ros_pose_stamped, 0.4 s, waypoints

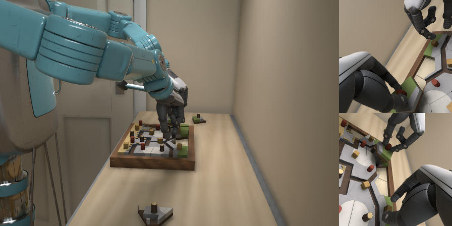R 475 -48 99, 5 3 -100, 60 79 6, 11, tips 15 28 125, 15 66 125, 7 44 74. L 491 109 115, 0 1 -100, -86 51 0, 2, tips 15 -35 125, 16 -59 126, 6 -44 70. Base. Camera 421 -944 377, 5 97 -24, 100 -5 2
right_pose: {position: {x: 0.4755, y: -0.0480, z: 0.0992}, orientation: {x: 0.320, y: 0.947, z: 0.024, w: 0.019}}
right_gripper: {position: 0.0113}
right_thumb: {thumb_x: 0.0147, thumb_y: 0.0284, thumb_z: 0.1247}
right_index: {index_x: 0.0153, index_y: 0.0657, index_z: 0.1252}
right_middle: {middle_x: 0.0066, middle_y: 0.0438, middle_z: 0.0744}
left_pose: {position: {x: 0.4914, y: 0.1091, z: 0.1152}, orientation: {x: -0.495, y: 0.869, z: 0.003, w: 0.001}}
left_gripper: {position: 0.0017}
left_thumb: {thumb_x: 0.0152, thumb_y: -0.0350, thumb_z: 0.1246}
left_index: {index_x: 0.0156, index_y: -0.0592, index_z: 0.1255}
left_middle: {middle_x: 0.0062, middle_y: -0.0442, middle_z: 0.0703}
base: {forward: 0.0000, left: 0.0000, turn_left: 0.000}

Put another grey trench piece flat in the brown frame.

right_pose: {position: {x: 0.4589, y: -0.1527, z: 0.0994}, orientation: {x: 0.297, y: 0.955, z: 0.015, w: 0.014}}
right_thumb: {thumb_x: 0.0147, thumb_y: 0.0285, thumb_z: 0.1247}
right_index: {index_x: 0.0152, index_y: 0.0659, index_z: 0.1256}
right_middle: {middle_x: 0.0066, middle_y: 0.0438, middle_z: 0.0745}
left_pose: {position: {x: 0.5121, y: 0.0328, z: 0.1003}, orientation: {x: -0.640, y: 0.768, z: -0.001, w: 0.003}}
left_gripper: {position: 0.0000}
left_thumb: {thumb_x: 0.0157, thumb_y: -0.0383, thumb_z: 0.1239}
left_index: {index_x: 0.0165, index_y: -0.0558, index_z: 0.1250}
left_middle: {middle_x: 0.0062, middle_y: -0.0441, middle_z: 0.0700}
base: {forward: 0.0000, left: -0.0001, turn_left: 0.000}
